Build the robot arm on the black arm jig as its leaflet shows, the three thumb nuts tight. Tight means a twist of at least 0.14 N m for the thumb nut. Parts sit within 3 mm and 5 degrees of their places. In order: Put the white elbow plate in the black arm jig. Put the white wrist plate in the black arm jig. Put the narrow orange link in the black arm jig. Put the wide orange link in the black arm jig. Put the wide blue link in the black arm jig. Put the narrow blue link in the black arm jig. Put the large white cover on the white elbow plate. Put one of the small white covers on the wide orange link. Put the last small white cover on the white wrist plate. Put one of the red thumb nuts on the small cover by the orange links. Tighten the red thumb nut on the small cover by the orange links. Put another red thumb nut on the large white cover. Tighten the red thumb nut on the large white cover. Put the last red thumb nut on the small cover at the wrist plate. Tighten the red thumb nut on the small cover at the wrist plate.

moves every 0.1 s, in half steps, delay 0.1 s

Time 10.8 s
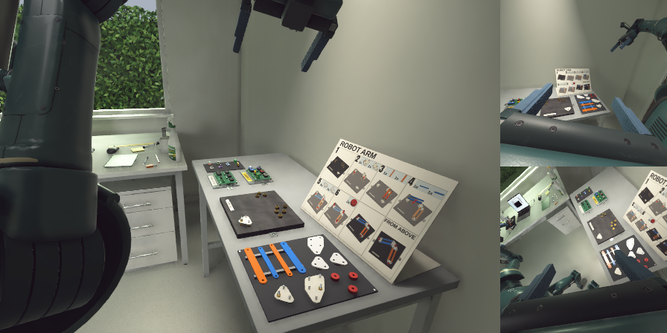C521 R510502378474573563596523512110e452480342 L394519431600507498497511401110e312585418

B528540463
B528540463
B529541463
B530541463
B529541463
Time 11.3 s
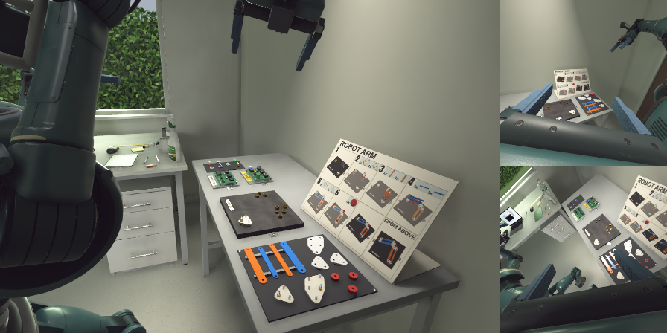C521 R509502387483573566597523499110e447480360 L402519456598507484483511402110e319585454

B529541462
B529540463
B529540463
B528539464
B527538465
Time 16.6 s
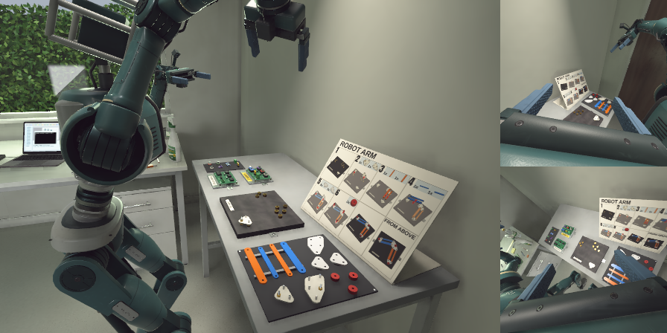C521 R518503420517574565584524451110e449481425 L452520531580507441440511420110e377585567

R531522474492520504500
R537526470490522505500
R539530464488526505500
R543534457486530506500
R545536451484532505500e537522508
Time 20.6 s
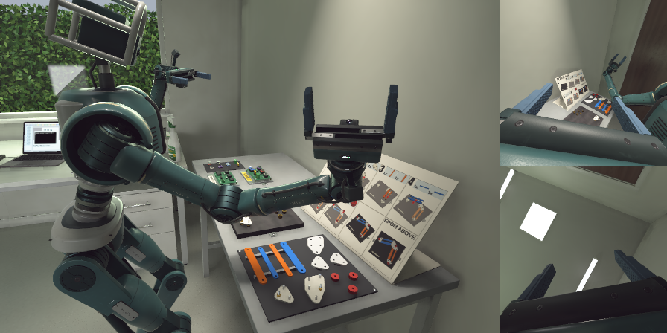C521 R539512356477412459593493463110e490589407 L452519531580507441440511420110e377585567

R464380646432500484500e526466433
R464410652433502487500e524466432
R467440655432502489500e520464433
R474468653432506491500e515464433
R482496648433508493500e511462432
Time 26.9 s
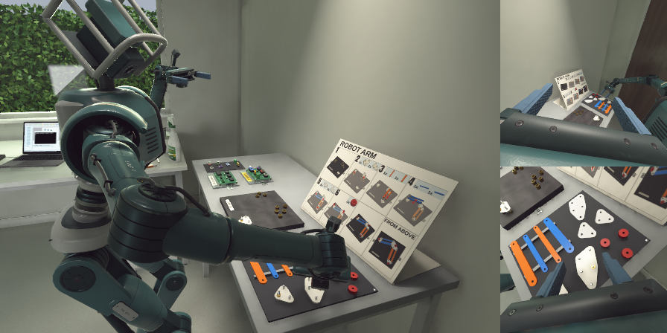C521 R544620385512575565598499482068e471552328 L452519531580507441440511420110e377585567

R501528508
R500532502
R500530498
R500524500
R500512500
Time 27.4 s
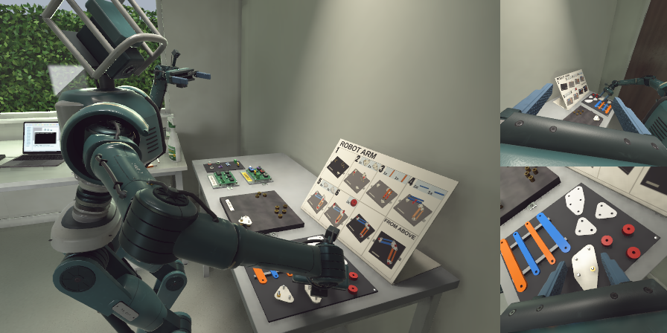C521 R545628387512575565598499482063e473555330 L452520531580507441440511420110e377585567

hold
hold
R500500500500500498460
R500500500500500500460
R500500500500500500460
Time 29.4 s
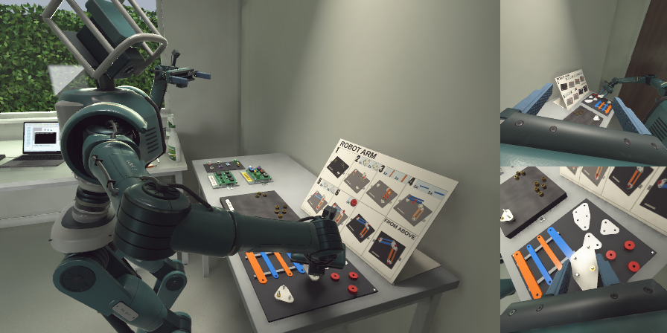C521 R544616394513575564598499482046e472552329 L452519531580507441440511420110e377585567

R483486608e532492525
R483496608e540488532
R483500606
R483500608
R483500608
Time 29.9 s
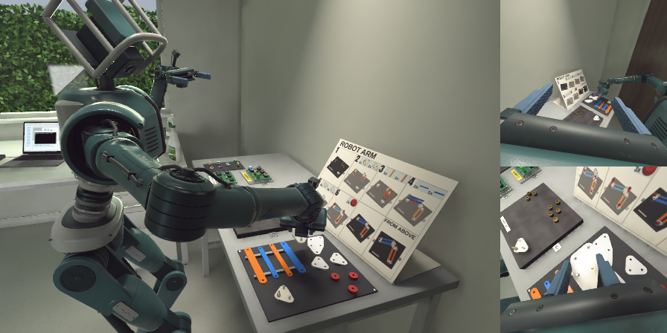C521 R540612419512575565598499482046e480549336 L452520531580507441440511420110e377585567

R483500608500500498500
R483500606
R483502608
R482506604e547488578
R484514592
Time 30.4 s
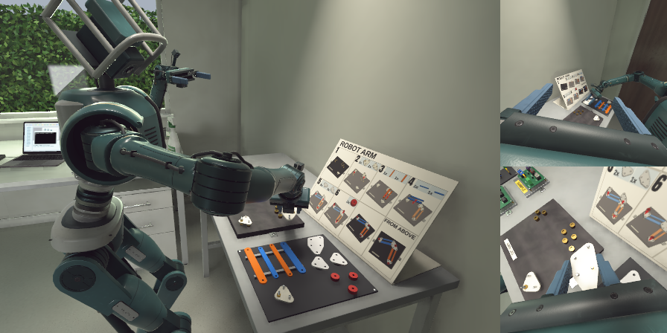C521 R534612451512575565598499483046e493548352 L452519531580507441440511420110e377585567

R490516575
R491518556
R494514535
R497508519
hold
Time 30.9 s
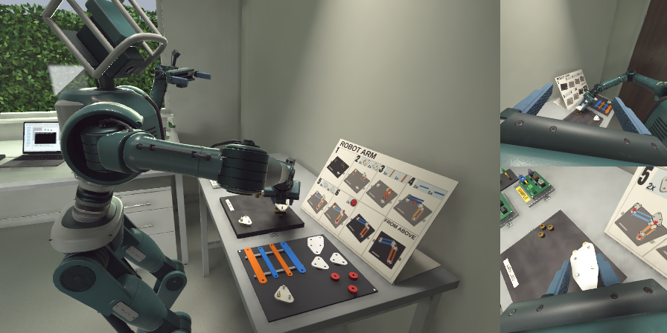C521 R531616468512575565598499482046e500548367 L452520531580507441440511420110e377585567

hold
hold
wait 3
R499504508
R499512516500502500500
R497516521
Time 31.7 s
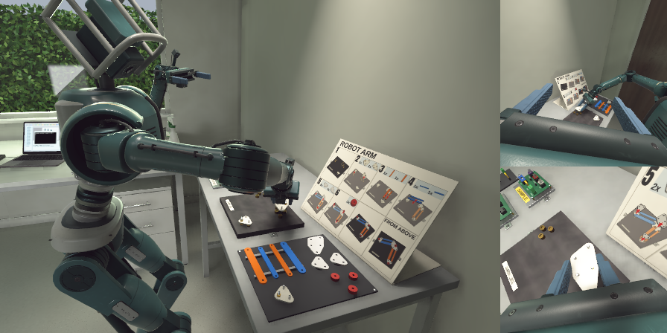C521 R531617471512575565598499482046e500548368 L452519531580507441440511420110e377585567

R499518520
R498516514
R499514506
R500512502
R500514500
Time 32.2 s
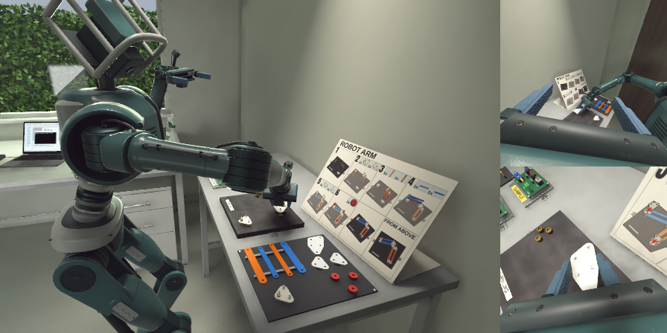C521 R530621474512575565598500482046e502550373 L452520531580507441440511420110e377585567

R500514500
R500512500
R500508500
R500506500
hold
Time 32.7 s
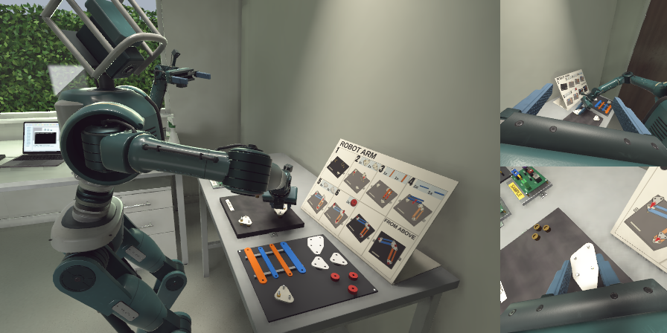C521 R530624474513575565598499482046e502552373 L452519531580507441440511420110e377585567

hold
R500502500500500500514
R500502500500500500508
hold
hold
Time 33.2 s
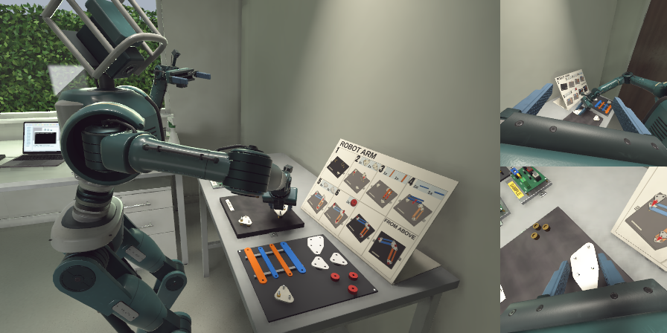C521 R530625474512575565598499482054e502552373 L452520531580507441440511420110e377585567

R500496500
R500482498
R500466490
R499454470500494500500
R495452446500490502500
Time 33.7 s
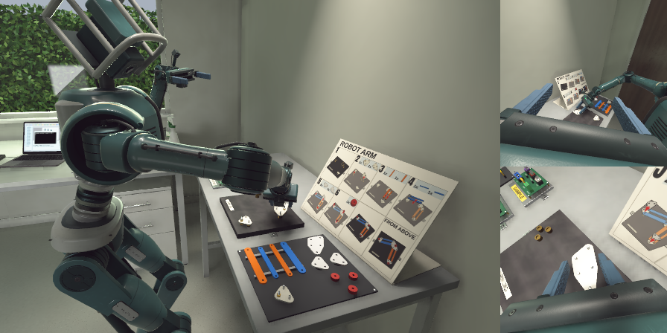C521 R530621473513575565598499482054e501550372 L452520531580507441440511420110e377585567

R493460420500486502500
R492470402500484500505
R491484392500482500500
R490494390498482502500e450504419
R490500390498482502497e450504429
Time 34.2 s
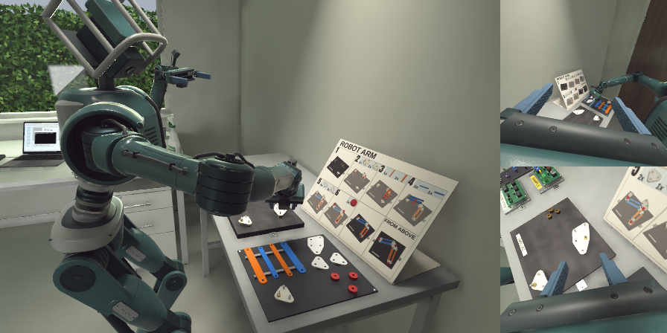C521 R529612449504575566600499495059e493550351 L452520531580507441440511420110e377585567

R492500390500484500500e447504434
R492502388500484502500
R492500390500484502500
R492502390500484500500
R492500390500484500500
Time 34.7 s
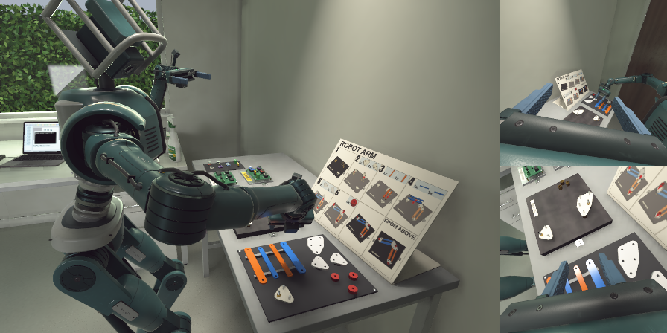C521 R527612420494575565600499510056e479551335 L452520531580507441440511420110e377585567

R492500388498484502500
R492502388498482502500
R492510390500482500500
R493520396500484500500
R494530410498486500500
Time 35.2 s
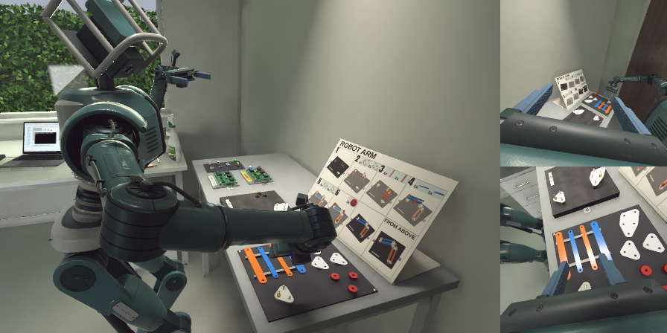C521 R526612394486576564597499523056e468551326 L452520531580507441440511420110e377585567

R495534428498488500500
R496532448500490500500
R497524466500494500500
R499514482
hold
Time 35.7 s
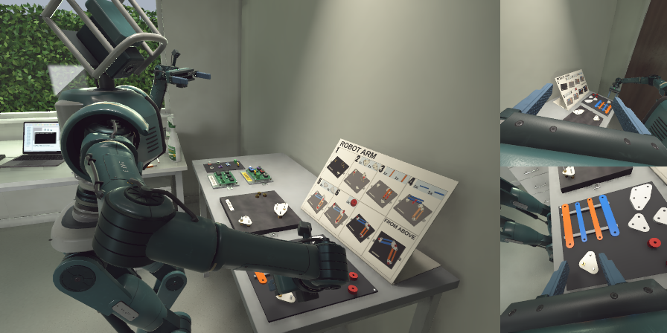C521 R525620376480576562595499532056e467552326 L452520531580507441440511420110e377585567

hold
hold
hold
R512500502
R525502504
R537504506500502500500e532502521
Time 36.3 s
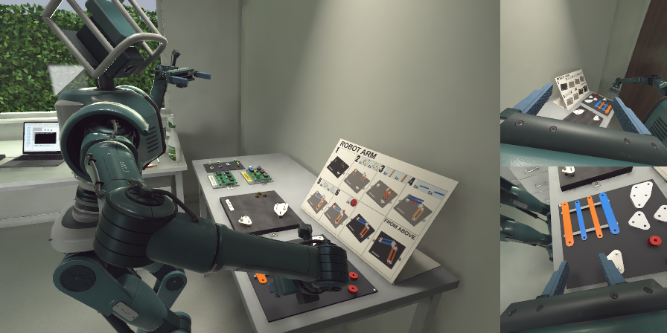C521 R525621375480576562595499532056e467552326 L452519531580507441440511420110e377585567

R541504506500504500500e536504525
R539502504e530502524
R527504502500502500500
R514502502
hold
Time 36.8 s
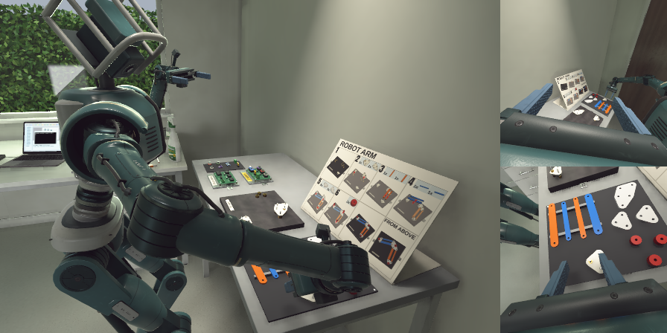C521 R534621377481576562595499531056e475553332 L452519531580507441440511420110e377585567

hold
hold
hold
R505506503500506500500
R509512509502510500500
R512518514502514500500
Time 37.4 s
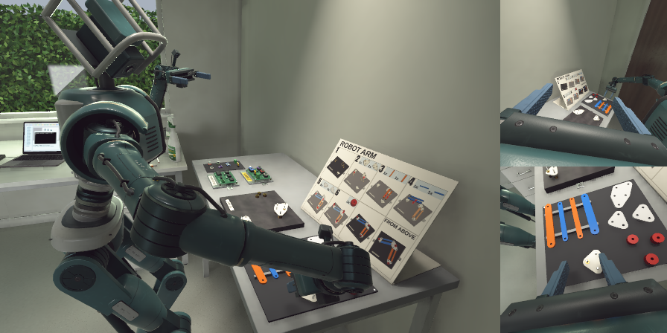C521 R536622377483576563596499528056e476554332 L452520531580507441440511420110e377585567

R515522516500514500500
R510522515500512500500
R508520509500508500500
R503520506
R502518502
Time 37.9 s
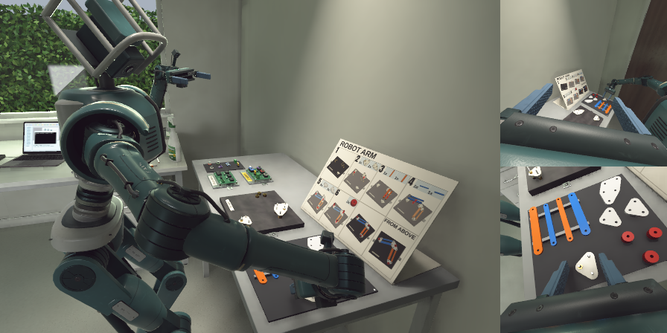C521 R538628380489575565598499518056e476556333 L452520531580507441440511420110e377585567

R500512500
hold
hold
R500500500500500500460
R500500500500500500460
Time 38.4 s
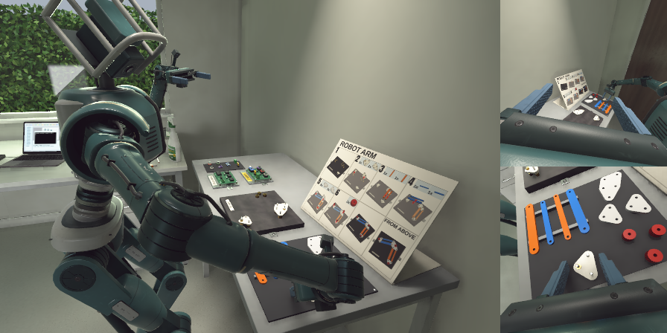C521 R538630381489575565598499518055e477557334 L452520531580507441440511420110e377585567

R500500500500500500460
R500500500500500500460
R500500500500500500490
R500500500500500500490
R500500500500500500490
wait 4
R500482502
R499462508500502500500
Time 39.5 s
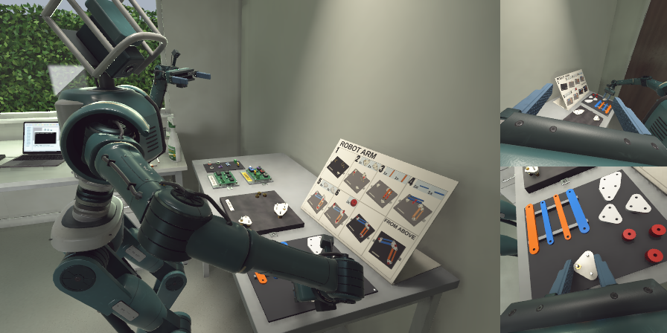C521 R538630381489575565598499518038e477557334 L452520531580507441440511420110e377585567

R495448531500512500500
R489446558502522500500
R483450582502530500500
R479458595500534500500
R478474603500536500500
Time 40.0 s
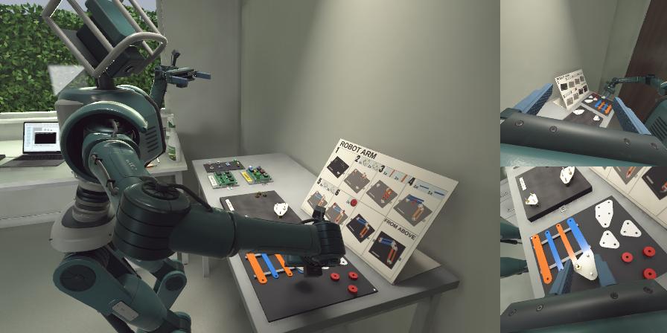C521 R536618392498575566600499504038e471552329 L452520531580507441440511420110e377585567

R479488607500538500500
R477496609500536500500e520492513
R477498607500536500500e532488521
R479500597500534500500e539490530
R482500588502530500500
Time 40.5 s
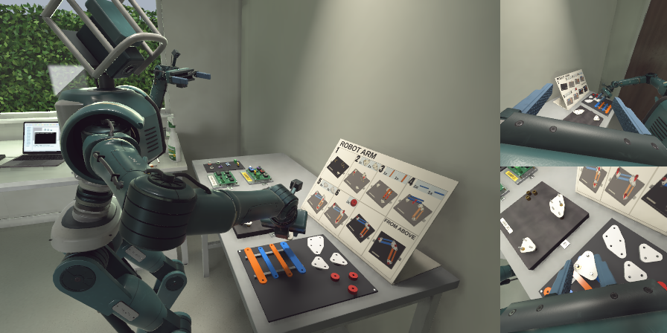C521 R529614422521575563595499470038e473549330 L452520531580507441440511420110e377585567

R481500586502530500500
R482500588500530500500
R482500590500532500500
R481498596500534500500
R478498603502536498500
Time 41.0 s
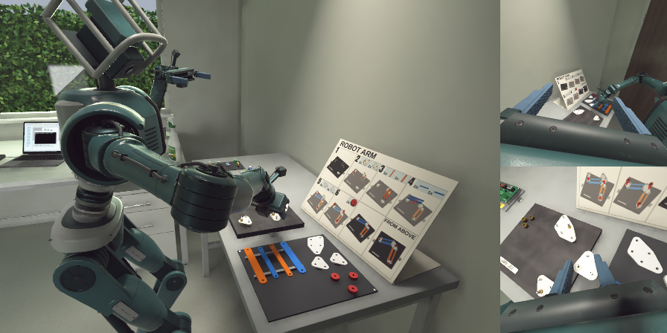C521 R524614443534575557586500449038e486551342 L452519531580507441440511420110e377585567

R477496609502538498500
R475498609502538500500e553538631
R475498607502536500500e541532643
R473500608502536498500e528530649
R473504608502536498500e512530652
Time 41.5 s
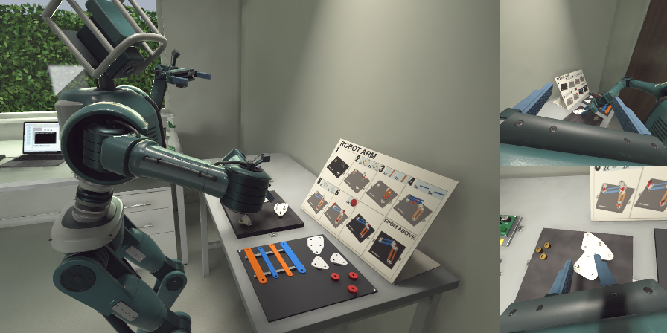C521 R517614474551575542562501422038e501561373 L452519531580507441440511420110e377585567

R472510604500536500500e496528651
R472512594500532500500
R477516581500528500500
R483516559502520500500
R488512540502514500500
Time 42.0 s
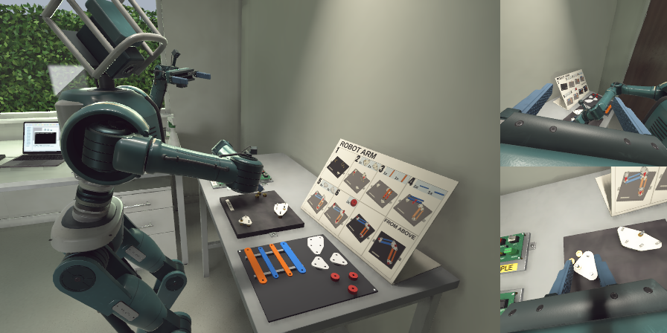C521 R510617498561575525537501407038e499568410 L452520531580507441440511420110e377585567

R493506521
hold
hold
hold
hold
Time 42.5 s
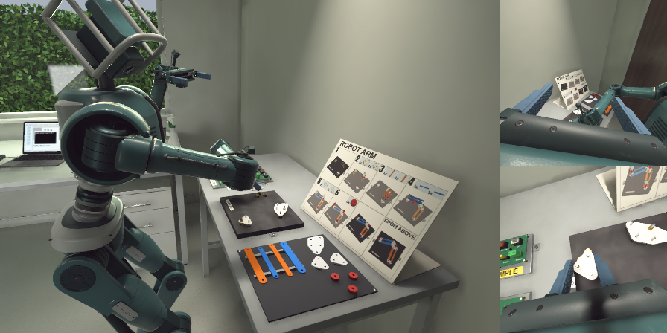C521 R509618502562575523533502405038e496570417 L452520531580507441440511420110e377585567

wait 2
R509506503
R515512506
R519516507
R519516507
R515516506
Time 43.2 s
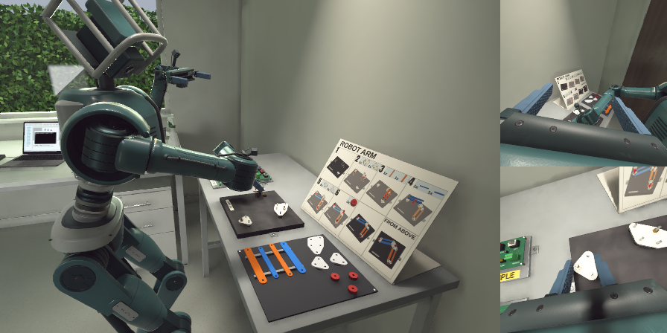C521 R512620503562575523533502406038e496571418 L452520531580507441440511420110e377585567

R507514503
R500514502
R500514500
R500514500
R500512500
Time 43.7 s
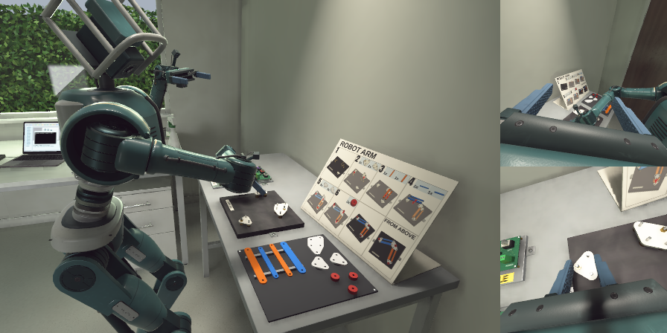C521 R514624504562575523533502406038e495572418 L452519531580507441440511420110e377585567

R500512500500500500500
hold
hold
R500508502498500500514
R500508502498500502508
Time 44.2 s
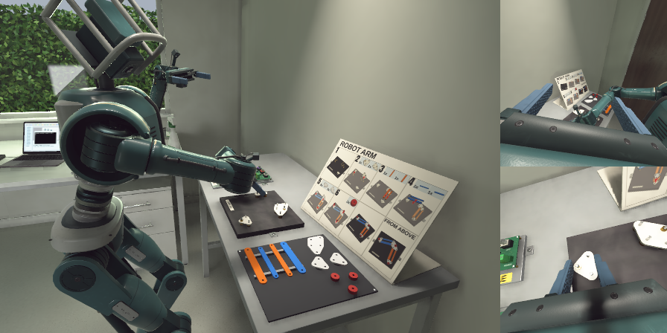C521 R514625504562575523533501405040e495573418 L452519531580507441440511420110e377585567

hold
R500498498502500500500
hold
R500500500
R500492500
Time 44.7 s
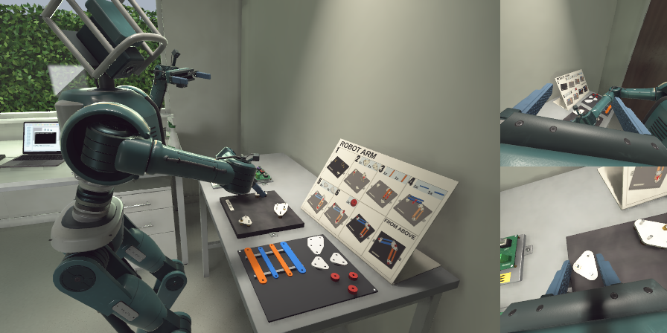C521 R514626504562575523533501405046e495573418 L452520531580507441440511420110e377585567

R500476498
R502464488500494500500
R505460471498484500500
R509462452498474500500
R512462435498468500500
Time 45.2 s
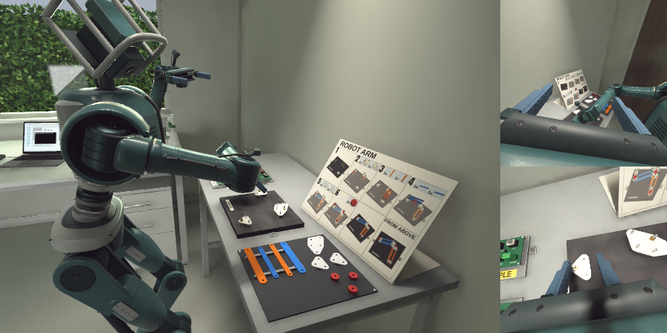C521 R514619501561575526538501407046e497570413 L452520531580507441440511420110e377585567

R513470427498466502476
R511482427498464502500e514468388
R511494427498462502500e504470388
R510498423498462502500e494474388
R511502419498464502500e484478387
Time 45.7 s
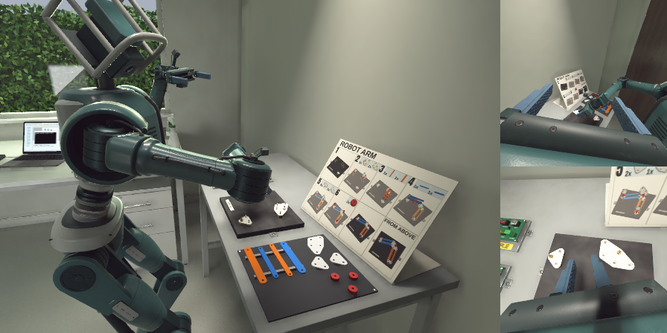C521 R517613481549575544567500426024e502562385 L452520531580507441440511420110e377585567

R511502417498464500500e476472390
R509502418498464500500
R509500418498462502500
R509502416498462502500
R509500416498464502500
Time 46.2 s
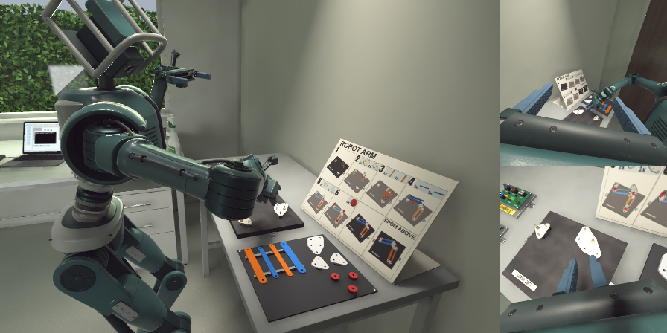C521 R520613461533576556586499449022e496555357 L452520531580507441440511420110e377585567

R509500416498464502500
R509500416498462500500
R509502418498462500500
R507502418498462502500
R507502418498460502500
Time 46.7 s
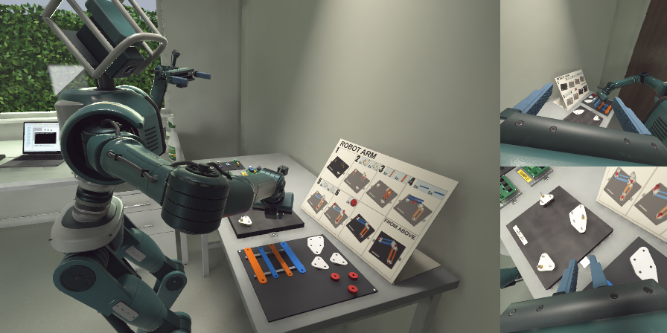C521 R523613439514577562598498479022e484549339 L452520531580507441440511420110e377585567

R505504418500460500500
R505512420500462500500
R506518422500462500500
R505526428498464500500
R504530439498470500500
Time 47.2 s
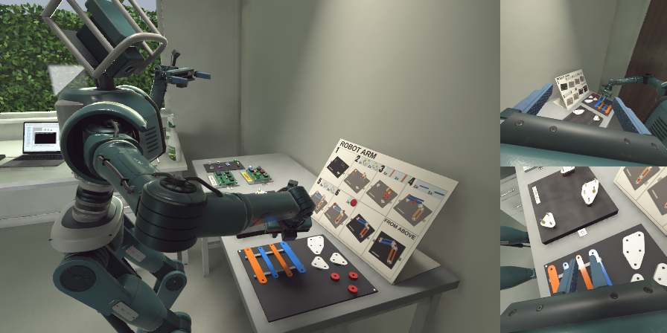C521 R525616416491578563599498516022e476552332 L452520531580507441440511420110e377585567

R503528453498476500500e507504507
R503522467500482500500e507502507
R501514482500490500500e507498505
R501508492e505502503
hold
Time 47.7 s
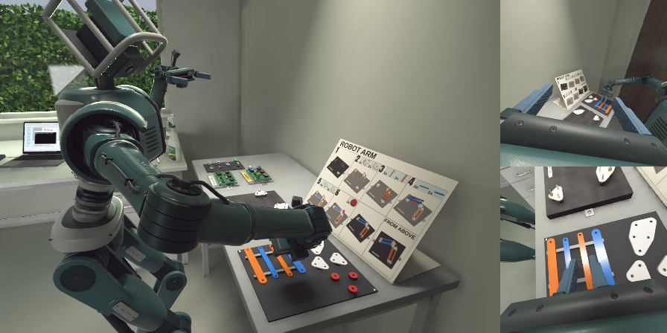C521 R526622406481578560595498532022e477553333 L452520531580507441440511420110e377585567

hold
hold
hold
R497510509500498500500
R494520515
R494528515
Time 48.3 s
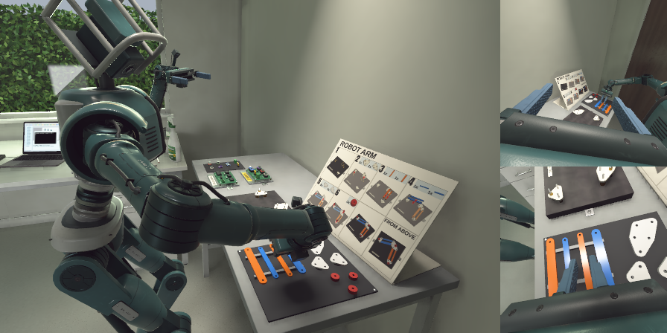C521 R525623407481578559594498533022e478553334 L452520531580507441440511420110e377585567

R496526511
R497524507
R498522502
hold
R500504500
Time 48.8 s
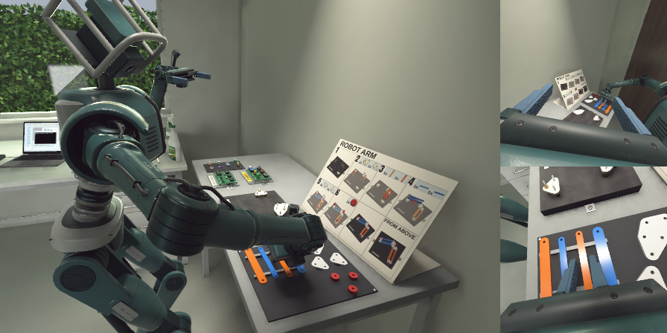C521 R525629409480578559594499533022e479556336 L452520531580507441440511420110e377585567

hold
R500500500500500500477
hold
hold
hold
hold
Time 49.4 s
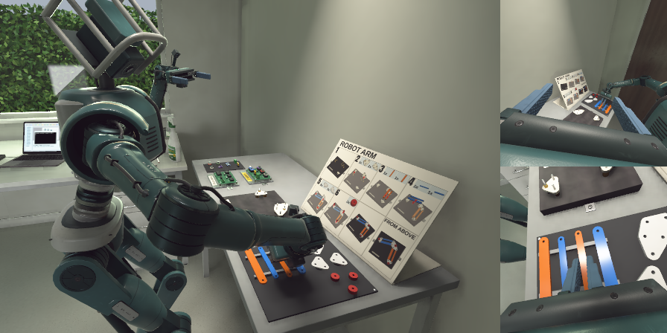C521 R525629409481578559594499533012e479556336 L452520531580507441440511420110e377585567

hold
R500482502
R501464504500502500500
R500454510500512500500
R499458516500522500500
R498458525500532500500
R495460533500536500500
